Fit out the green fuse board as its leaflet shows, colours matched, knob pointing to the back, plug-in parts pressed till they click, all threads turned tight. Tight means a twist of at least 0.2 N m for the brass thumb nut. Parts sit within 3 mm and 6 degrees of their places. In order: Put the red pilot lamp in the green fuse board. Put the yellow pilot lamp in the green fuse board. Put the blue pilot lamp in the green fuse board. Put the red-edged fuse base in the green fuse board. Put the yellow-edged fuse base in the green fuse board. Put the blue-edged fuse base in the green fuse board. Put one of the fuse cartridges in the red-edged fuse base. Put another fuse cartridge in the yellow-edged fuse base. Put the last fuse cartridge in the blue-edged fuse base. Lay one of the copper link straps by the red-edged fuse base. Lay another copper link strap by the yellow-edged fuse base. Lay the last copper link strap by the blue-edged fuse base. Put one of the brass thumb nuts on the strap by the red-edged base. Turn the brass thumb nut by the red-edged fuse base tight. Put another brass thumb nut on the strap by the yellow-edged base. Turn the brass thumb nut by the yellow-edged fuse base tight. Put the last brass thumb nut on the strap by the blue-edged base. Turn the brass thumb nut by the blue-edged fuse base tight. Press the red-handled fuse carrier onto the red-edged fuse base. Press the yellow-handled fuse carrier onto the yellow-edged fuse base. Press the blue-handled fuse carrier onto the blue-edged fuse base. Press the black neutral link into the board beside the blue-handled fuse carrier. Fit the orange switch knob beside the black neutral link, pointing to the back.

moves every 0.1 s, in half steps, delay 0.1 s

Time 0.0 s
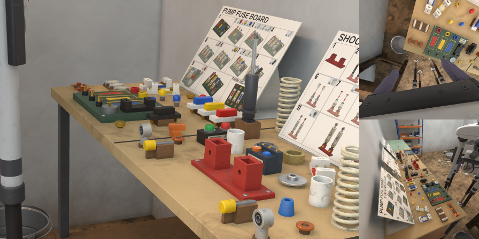C516 R431532685500600500586500449110e346506681

hold
R512506497500502500500
R530516495500508500460
R551530491500512500460
R569544489500516500460
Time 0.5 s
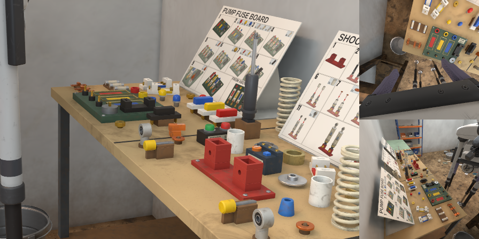C516 R437535684500600500583500445097e351506684

R583556486500520500460e575522553
R595564485500524500460e591534560
R603572483500526498468
R604574481502526498500
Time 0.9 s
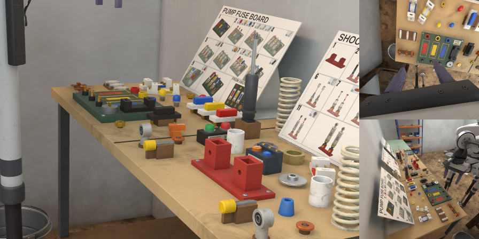C516 R454547681500600500574500433070e364510693

R604574481502524498500
R604574481500524498500
R605576483500526498500
R605576483502526498500
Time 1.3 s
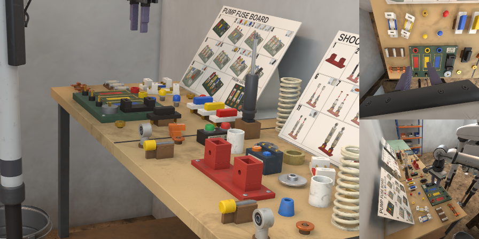C516 R479565677500600500559500419038e392518701

R603576483502524498500
R603576483502524498500
R603576483500524498500
R601576484500524498500
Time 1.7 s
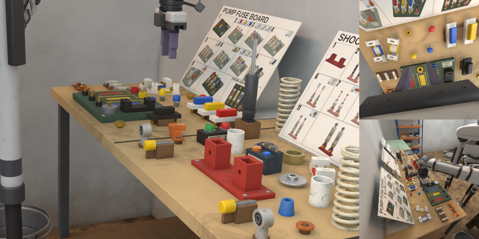C516 R501582673500600500543500410038e415527701

R591572486502522498500
R579564487502520498500
R563552490502514498500
R546540494500508500500
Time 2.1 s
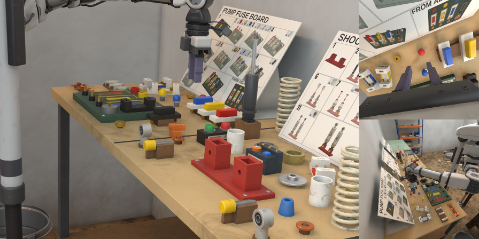C516 R519596669501600500529500404038e432535697

R528526498
R513516501
R502508502
hold
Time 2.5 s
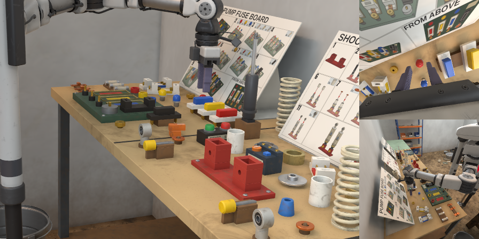C516 R522600669500600500528500404038e435538696

hold
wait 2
R500510498500500498500
R500524498
R500532498500502498500
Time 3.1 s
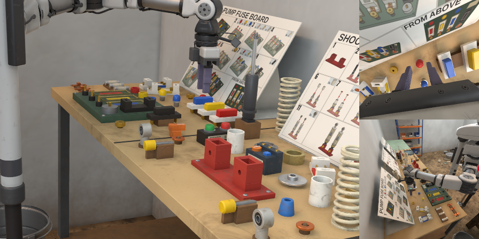C516 R522602669501600500528500404038e435539696

R502532500502502498462
R500524500
R500512500500500500500
hold
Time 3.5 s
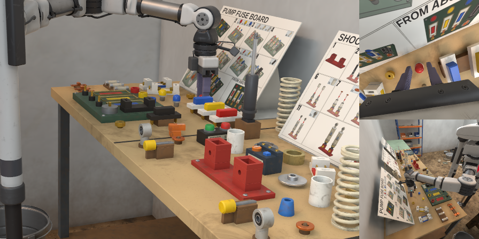C516 R522607669502600500527500404038e435542697

hold
hold
hold
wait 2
R484484503
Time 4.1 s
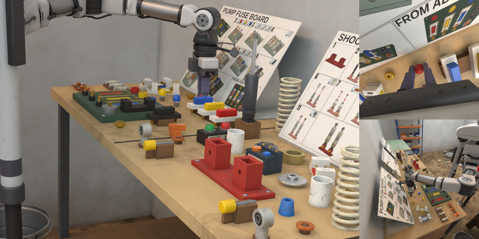C516 R522607669502600500527500404022e435542697

R465468508
R442456515
R425456521
R409460524e413464525
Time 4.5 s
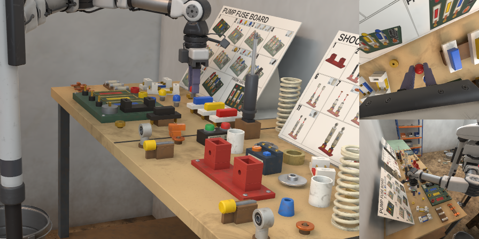C516 R511599672503600500527500404022e423536701

R399468526e401468524
R393476528e394480521
R393486528
R399494526
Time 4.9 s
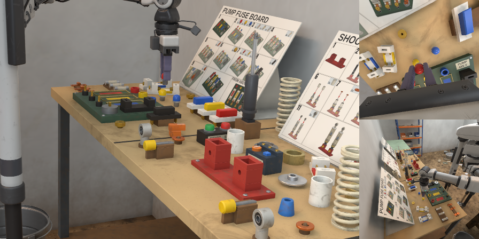C516 R492594677503600501527500404022e407532705

R407504525
R428514518
R454520512
R477518507500498502500
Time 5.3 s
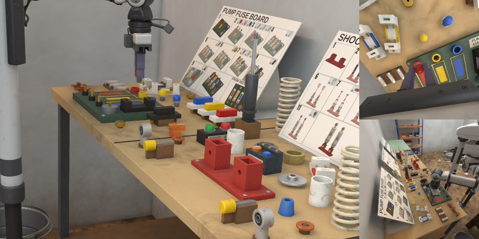C516 R474596681503600500527500404022e386532706

R492512502
hold
hold
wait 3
R500506502
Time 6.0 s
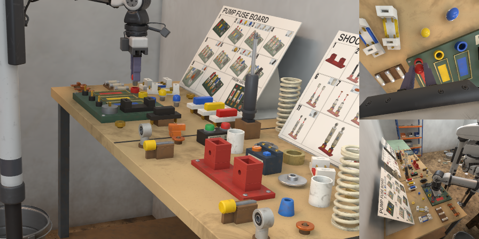C516 R472598682502600501528500404022e384533706

R500510502
R500512502
R500512500
R500516500
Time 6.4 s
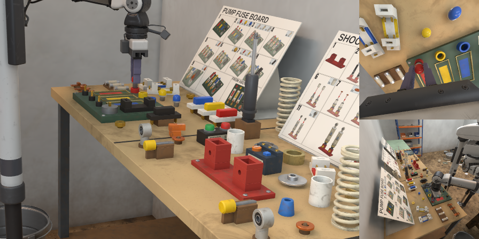C516 R472600682502600501528500404022e384534706

R500520500
R500520500
R500516500
R500518500
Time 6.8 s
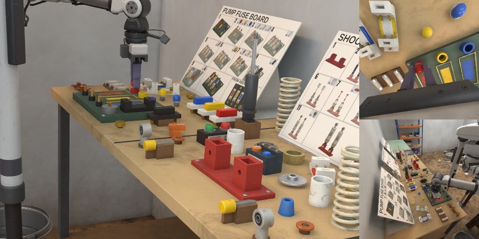C516 R472603682502600501528500404022e384536706

R500522500
hold
hold
R500512500
R500506500
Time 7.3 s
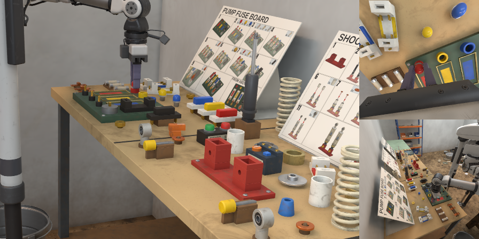C516 R472603682502600501528500404022e384536706

R500500500
R500498498
R500496498
hold
hold
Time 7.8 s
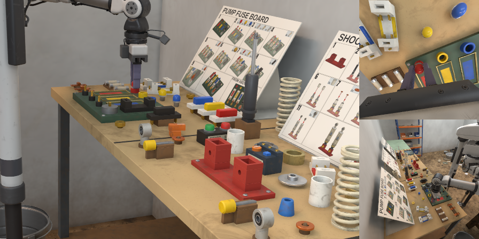C516 R472603682502600501528500404022e384536706

R500496500498500500510
hold
hold
hold
hold
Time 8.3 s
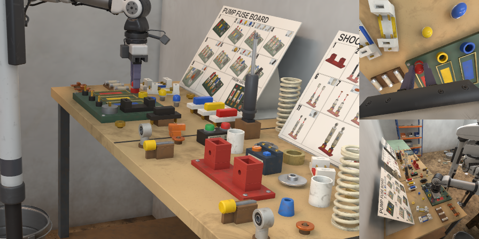C516 R472603682502600500528500404022e384536706

hold
R500490500
R500466498
R512456497500500500506
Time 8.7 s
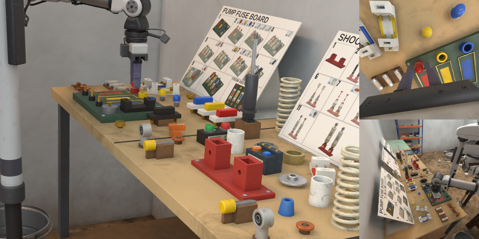C516 R472601682502600500528499404032e384534706

R534466495
R559486491500502500500
R581502486
R579514487
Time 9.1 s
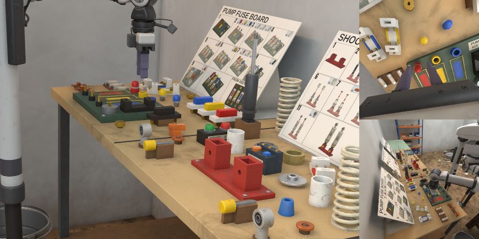C516 R479595681502600500528499404038e391532706

R559522489
R536524494500500500500
R516516499
R502508500
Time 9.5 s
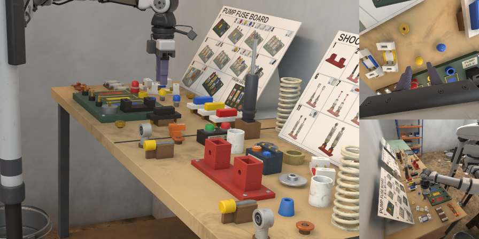C516 R493599679501600500527499404038e405535705

hold
R500502500
hold
R500500500
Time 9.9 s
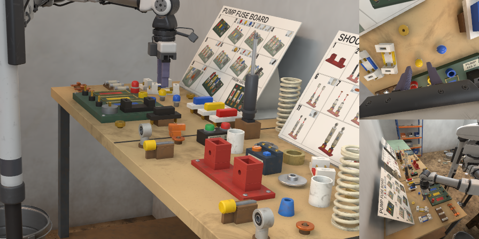C516 R493600679502600500527499404038e405535705

hold
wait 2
R500512500
R500524500
R500532500
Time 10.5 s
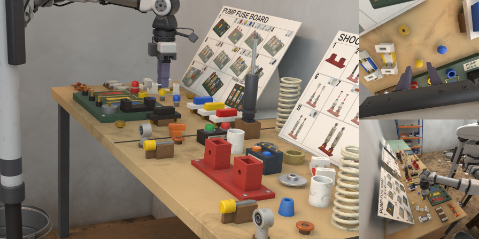C516 R493601679501600500527499404038e405536706

R500532500500500500462
R500524500
R500512500
hold
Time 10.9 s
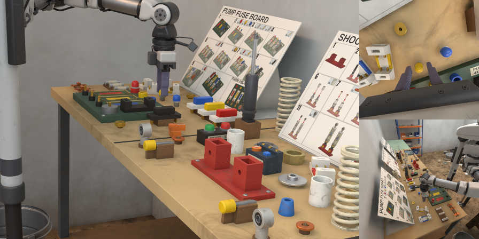C516 R493607679501600500527499404036e405538706

hold
hold
R496486499
R490468494
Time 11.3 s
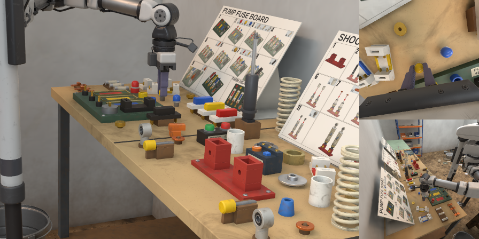C516 R493607679502600500527499404021e406539706

R478458482
R463456471
R453464465
R453474465
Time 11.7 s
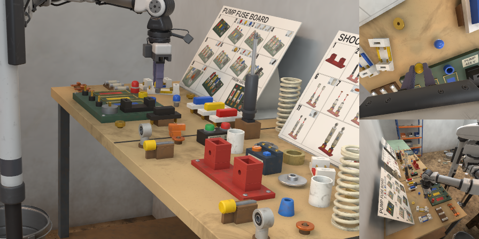C516 R487598674502600500527500404021e399533706

R461488470
R471500478
R485506487500500500500
R495508495
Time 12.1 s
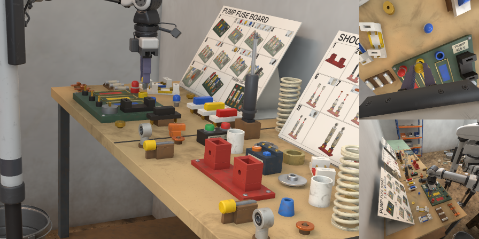C516 R479596668502600500527500404021e395531706

R500506500
hold
hold
hold
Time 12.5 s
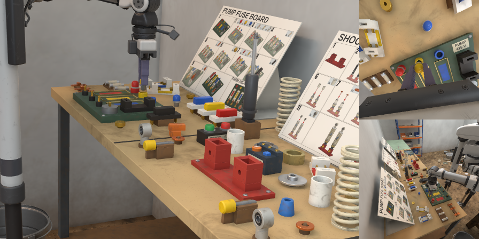C516 R479597668502600500527500404021e395532706

hold
R500506500
R500512500
R500514500
R500512500
R500516500
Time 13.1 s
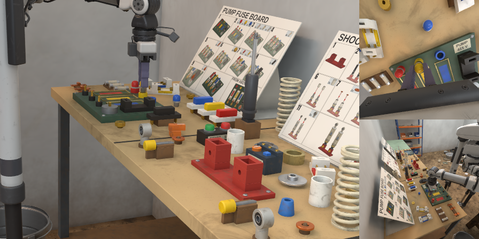C516 R479599668502600500527500404021e395533706

R500520500
R500520500
R500516500
R500518500
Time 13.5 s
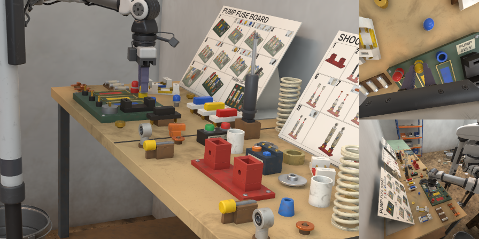C516 R479602668502600500527500404021e396534706

R500522500500500502500
R502522500
hold
hold
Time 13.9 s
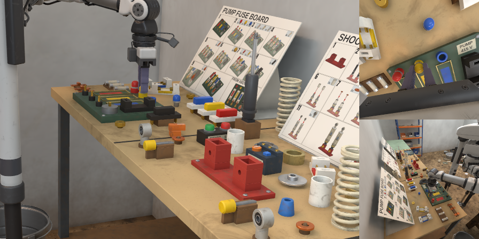C516 R479603668502600501527500404021e396534706

R500512500
R500504500
R502500500
R502496500
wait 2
R502496500500500500511
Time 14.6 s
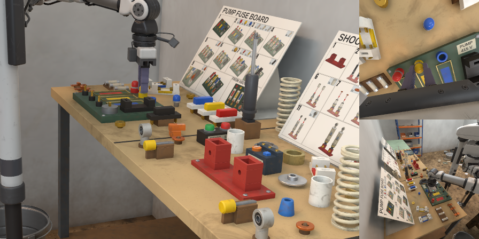C516 R479603668501600500527500404021e396534706

hold
hold
hold
hold
hold
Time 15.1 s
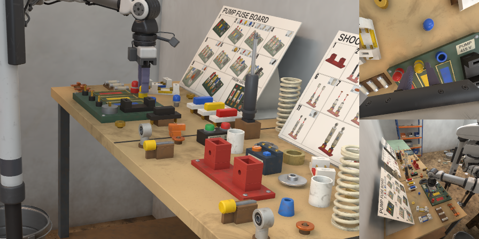C516 R479602668501600500527500404032e396534706

R498490500
R498472500
R508464498500500500506
R522466497
